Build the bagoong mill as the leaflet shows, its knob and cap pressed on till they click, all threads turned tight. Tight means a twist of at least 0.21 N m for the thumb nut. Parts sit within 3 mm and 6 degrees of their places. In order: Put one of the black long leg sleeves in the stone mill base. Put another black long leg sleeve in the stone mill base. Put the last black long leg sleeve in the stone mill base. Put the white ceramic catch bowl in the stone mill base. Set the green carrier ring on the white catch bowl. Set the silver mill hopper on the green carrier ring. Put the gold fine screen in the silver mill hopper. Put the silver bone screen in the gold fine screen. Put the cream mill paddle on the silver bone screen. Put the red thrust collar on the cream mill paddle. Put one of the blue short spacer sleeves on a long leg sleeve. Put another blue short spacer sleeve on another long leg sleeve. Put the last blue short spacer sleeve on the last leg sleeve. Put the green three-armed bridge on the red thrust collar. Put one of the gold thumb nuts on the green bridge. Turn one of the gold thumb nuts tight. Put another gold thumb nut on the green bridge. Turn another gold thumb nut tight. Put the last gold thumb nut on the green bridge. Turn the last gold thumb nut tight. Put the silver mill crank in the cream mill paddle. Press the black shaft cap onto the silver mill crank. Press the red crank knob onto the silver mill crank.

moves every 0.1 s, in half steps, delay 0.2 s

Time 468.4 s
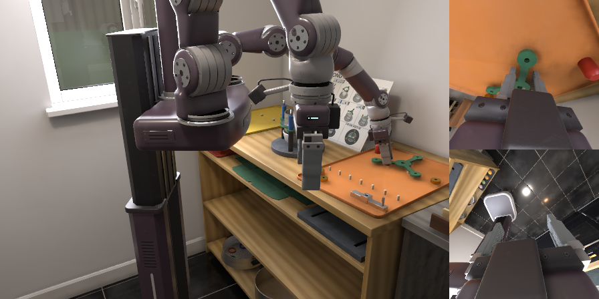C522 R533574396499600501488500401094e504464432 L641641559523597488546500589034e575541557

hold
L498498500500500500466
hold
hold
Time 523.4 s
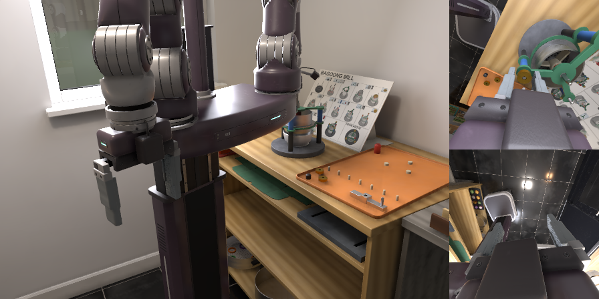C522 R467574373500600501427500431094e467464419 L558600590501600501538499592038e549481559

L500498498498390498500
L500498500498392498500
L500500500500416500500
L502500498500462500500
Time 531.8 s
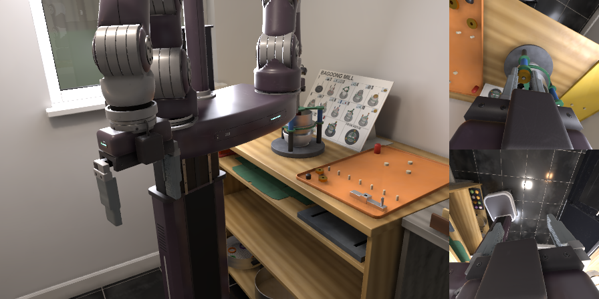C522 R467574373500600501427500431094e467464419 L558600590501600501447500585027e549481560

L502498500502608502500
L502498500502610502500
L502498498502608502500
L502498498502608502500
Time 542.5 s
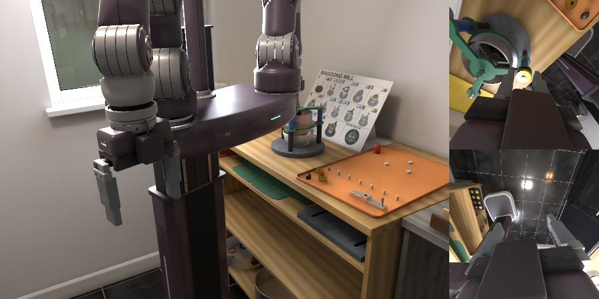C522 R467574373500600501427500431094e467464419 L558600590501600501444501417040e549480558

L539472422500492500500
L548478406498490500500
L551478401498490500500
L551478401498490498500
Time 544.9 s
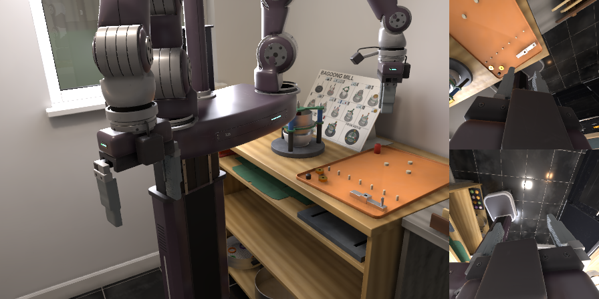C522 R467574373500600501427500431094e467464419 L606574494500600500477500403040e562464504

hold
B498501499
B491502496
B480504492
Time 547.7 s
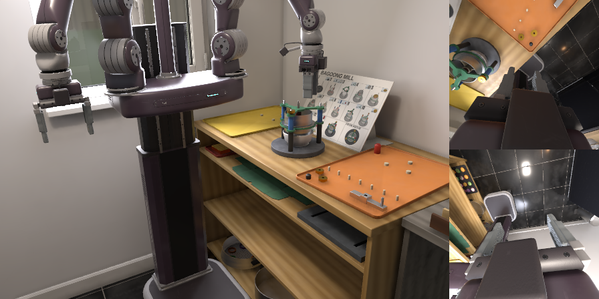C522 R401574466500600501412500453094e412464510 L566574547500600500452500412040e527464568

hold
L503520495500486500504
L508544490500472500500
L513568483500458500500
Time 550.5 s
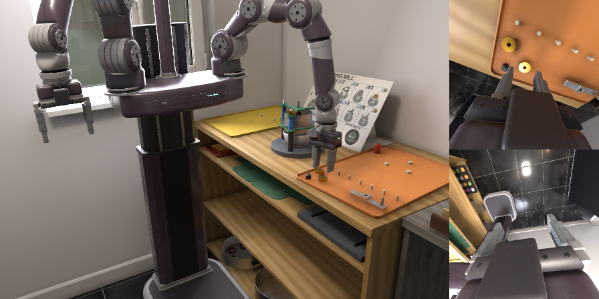C522 R401574466500600501412500453094e412464510 L576632532499600501570501428044e558509543

hold
L498514502
L498532500
L498540500500498498500
L500538500
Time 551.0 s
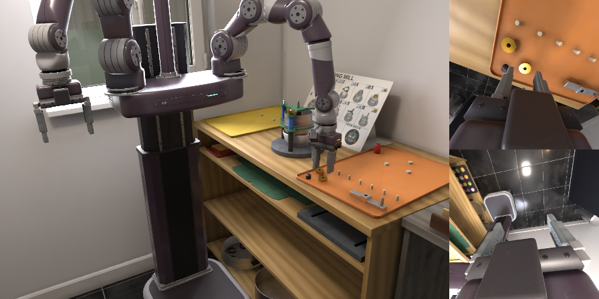C522 R401574466500600501412500453094e412464510 L576636532499600501570501428044e559512542

L500528500
L498516500500500500500
L498506500
hold
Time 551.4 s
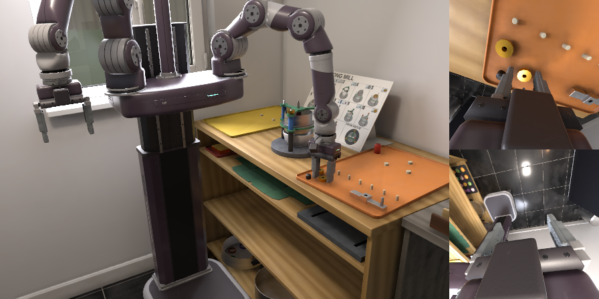C522 R401574466500600501412500453094e412464510 L576643531499600501570501429044e560518541

hold
L498498502500500500460
L498498502500500500460
L500498502500500500467
hold
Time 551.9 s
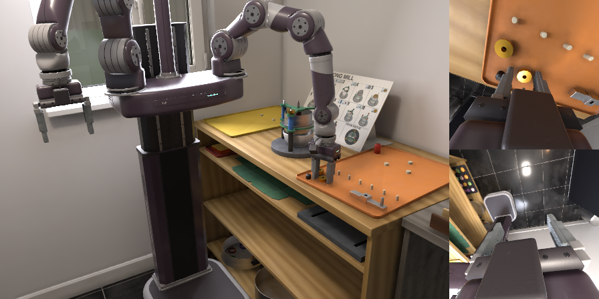C522 R401574466500600501412500453094e412464510 L576643531499600501570501429028e560519541

hold
hold
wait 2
L499476504500498500500
L501454512500490500500
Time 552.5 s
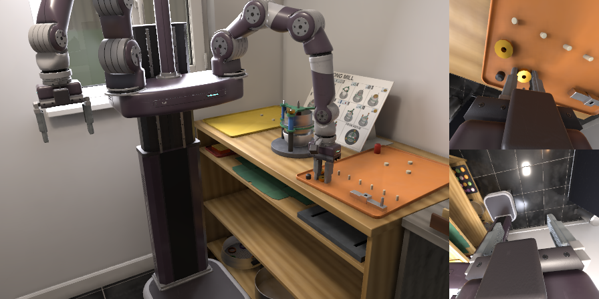C522 R401574466500600501412500453094e412464510 L576643531499600501570501429028e561519541

L502446540500468500500
L507444570500446500500
L510446586500436500500
L511448590502430500500
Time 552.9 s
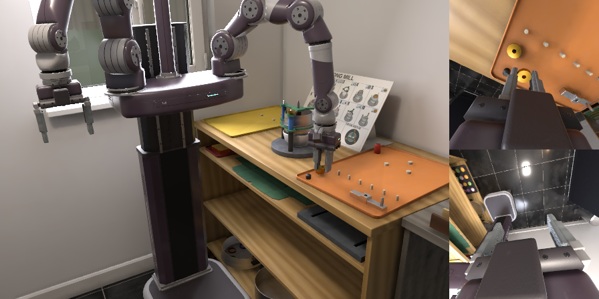C522 R401574466500600501412501453094e412464510 L577632539499600500585501447028e561508548

L509448590502428502500
L509448592502428502500
L509448592502428500500
L509448590502430500500
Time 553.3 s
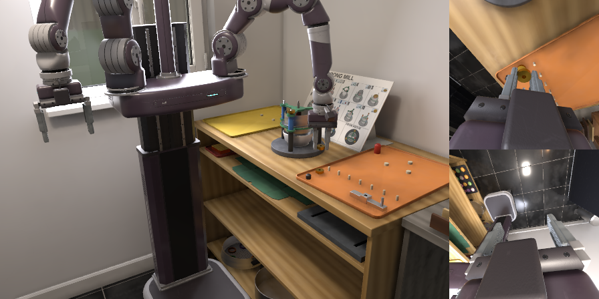C522 R401574466500600501412500453094e412464510 L580619562499600500600501506028e561496564

L509448592502430500500
L511448592502428500500
L511448592502428502500
L509448592502428502500
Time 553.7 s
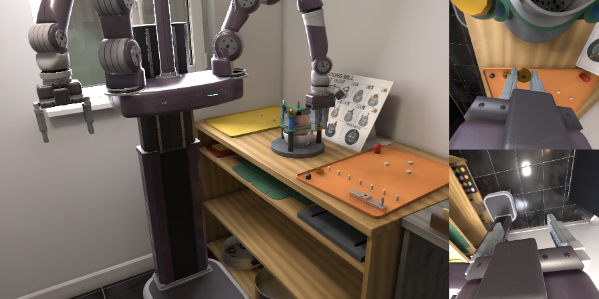C522 R401574466500600501412500453094e412464510 L582608581500600500582500557028e557487579

L509448590502430500500
L508450586502432500500
L508454576502440502500
L507464562502452502500
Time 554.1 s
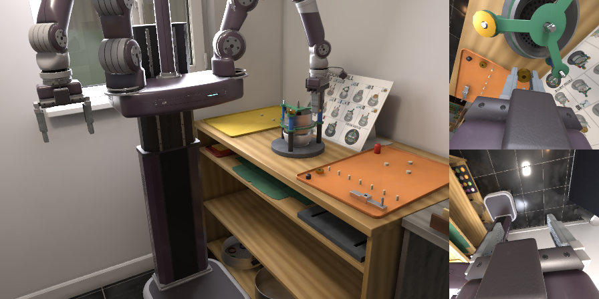C522 R401574466500600501412500453094e412464510 L584598598500600500548500588028e551480591

L507476543502466500500
L503484526502480500500
L501492512
L501496504500498500500
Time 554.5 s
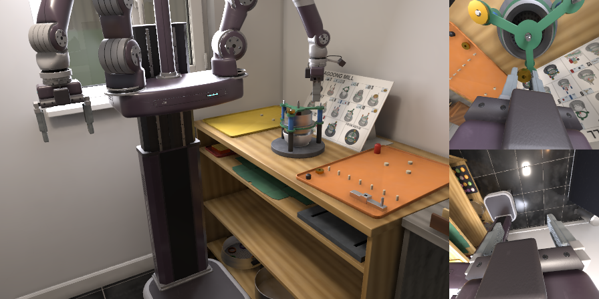C522 R401574466500600501412500453094e412464510 L585592609499600500522500598028e549478596

hold
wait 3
L498500498
hold
L500498498
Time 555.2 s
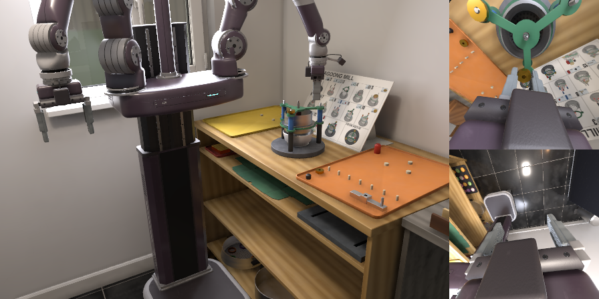C522 R401574466500600501412500453094e412464510 L585592609499600500522500598028e549478596

hold
hold
hold
hold
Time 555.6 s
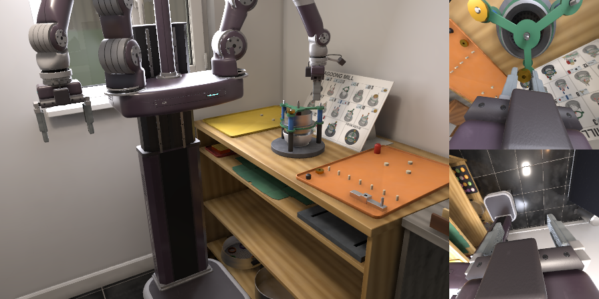C522 R401574466500600501412500453094e412464510 L585592608499600500522500598028e549478596

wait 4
L512504508
L523512513500500498500
L521514514
L516510509499500496500
L507510505
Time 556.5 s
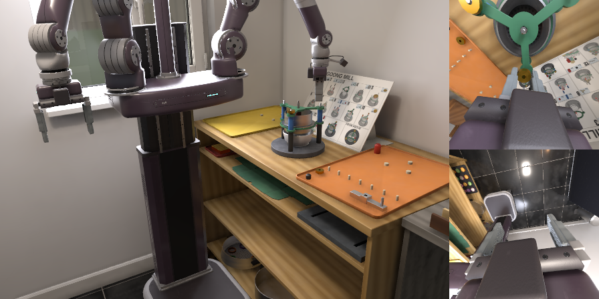C522 R401574466500600501412500453094e412464510 L589595611500600500522500598028e552481598

L500510502
L498512500
L498514498
L498514498
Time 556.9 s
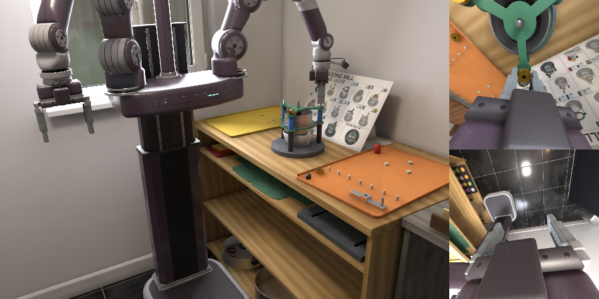C522 R401574466500600501412500453094e412464510 L590598611501600500522500598028e553483598

L498510498
L496506499
hold
hold
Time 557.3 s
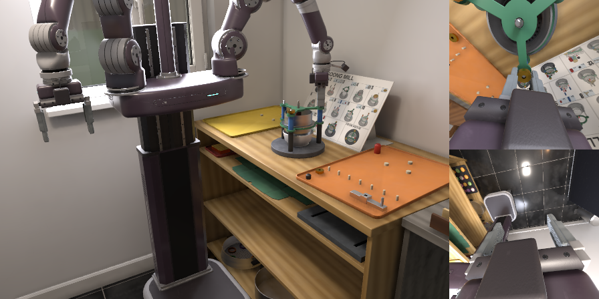C522 R400574466500600501412500453094e412464510 L591599611502600500522500598028e554484599

L496506499500500502500
hold
hold
L498504498500544502500
L498504498502588502500
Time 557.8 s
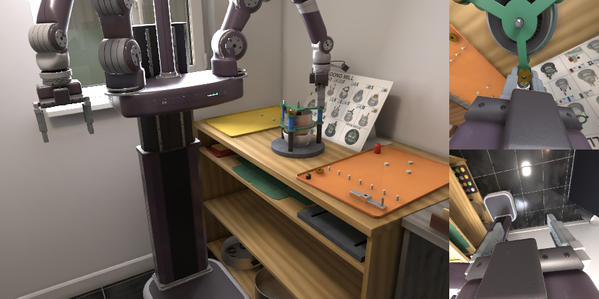C522 R401574466500600501412500453094e412464510 L591599611501600500522500598028e554484599

L498504498502600500500
L498504498500602500500
L498504498500604500500
L498504500502602500500
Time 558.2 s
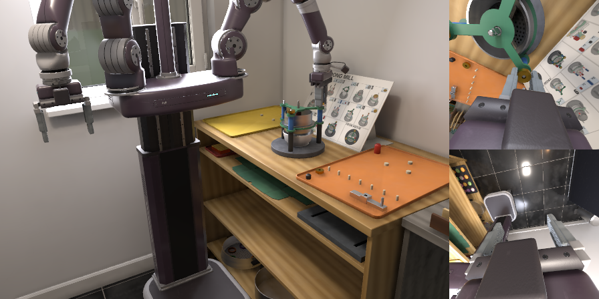C522 R401574466500600501412500453094e412464510 L590599611501600500574499567028e554484599

L498504500502602500500
L498504500502602500500
L498504500502602500500
L498504500502604500500
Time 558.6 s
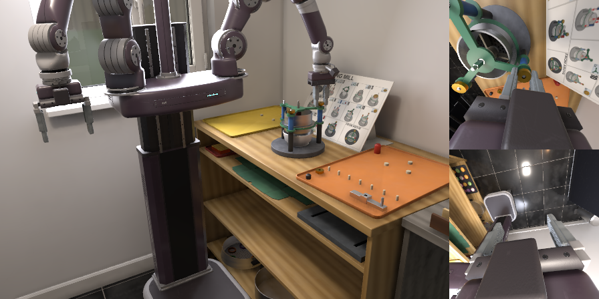C522 R400574466500600501412500453094e412464510 L590599611501600500599499486028e554484599

L498502500502604502500
L498502500502602502500
L498502500500602502500
L498502500502602500500
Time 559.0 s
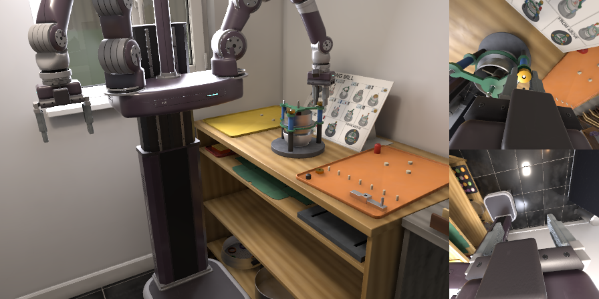C522 R401574466500600501412500453094e412464510 L590599611501600500560499420028e554484599

L498502502502604500500
L498502502502604502500
L498502502502604502500
L498502500502604500500
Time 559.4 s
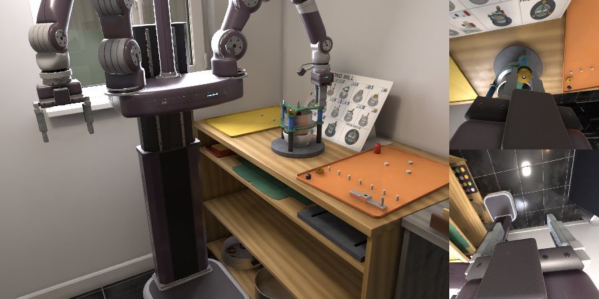C522 R401574466500600501412500453094e412464510 L590599611501600499486499401028e554484599

L500502500502604500500
L500500500502604500500
L500500500502602500500
L500500500502602500500
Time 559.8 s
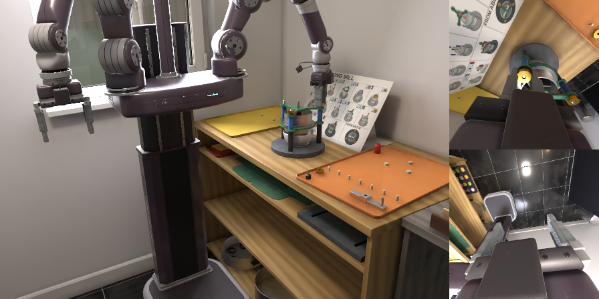C522 R401574466500600501412500453094e412464510 L590599612500600499426500433028e554484599

L500500500502602498500
L500500500502602498500
L500500500502600500500
L500500500502602500500
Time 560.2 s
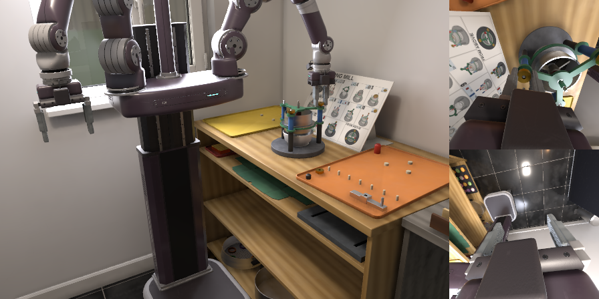C522 R401574466500600501412500453094e412464510 L590599612501600500400501505028e554484599

L500500500500602500500
L500500498500594500500
L500498498500558500500
L498498498500520500500
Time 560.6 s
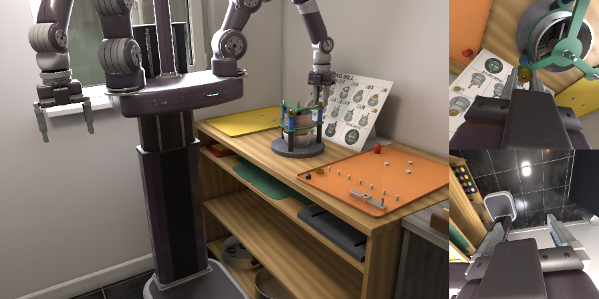C522 R401574466500600501412500453094e412464510 L590599612500600500432500573027e554484599

hold
hold
L498500500500500500511
hold
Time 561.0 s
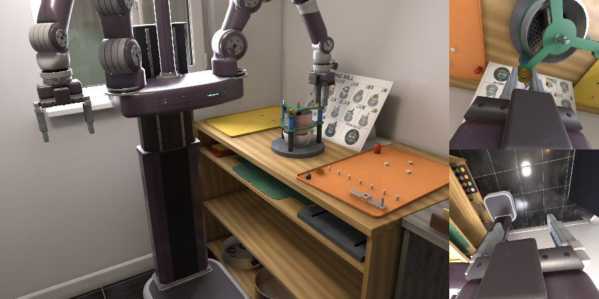C522 R401574466500600501412500453094e412464510 L591599612500600500445500584027e554484599

hold
L500498500
L500498500500474498500
L498498500500430498500
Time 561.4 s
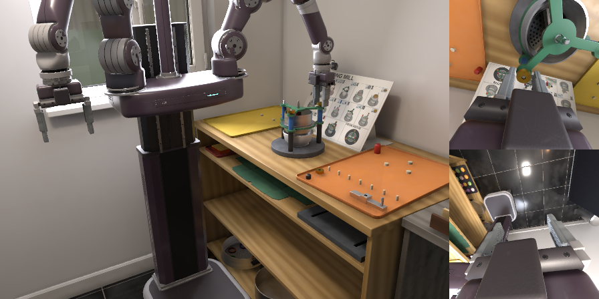C522 R401574466500600501412500453094e412464510 L591600612500600500443500582038e554484599

L498498500498402500500
L498498500498392500500
L498500500498392500500
L498500498498392500500
